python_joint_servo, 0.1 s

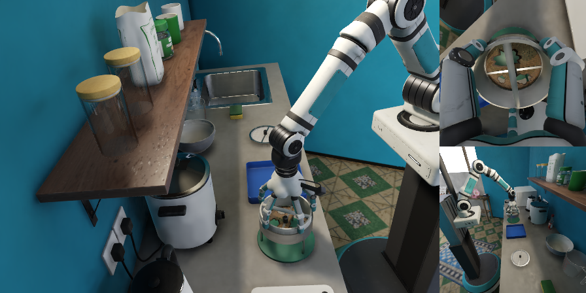R joints -16 29 106 -1 43 25, 577 147 133, 0 0 -100, 99 -13 0, 144, tips 0 -78 148, 76 -25 147, 48 66 147, -48 65 147, -74 -24 147. Torso joints 806. Camera 798 820 869, -6 -82 -57, -98 16 -12
arm.servo_j([-0.287, 0.508, 1.857, -0.013, 0.759, 0.431])
arm.gripper.move(0.144)
arm.move_thumb(0.000, -0.078, 0.148)
arm.move_index(0.076, -0.025, 0.147)
arm.move_middle(0.048, 0.066, 0.147)
arm.move_ring(-0.048, 0.065, 0.147)
arm.move_little(-0.074, -0.024, 0.147)
torso.move(0.806)

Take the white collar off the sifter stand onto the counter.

arm.servo_j([-0.287, 0.505, 1.858, -0.013, 0.761, 0.432])
arm.gripper.move(0.128)
arm.move_thumb(0.000, -0.030, 0.144)
arm.move_index(0.005, -0.001, 0.130)
arm.move_middle(0.004, 0.006, 0.132)
arm.move_ring(-0.003, 0.005, 0.130)
arm.move_little(-0.005, -0.001, 0.130)
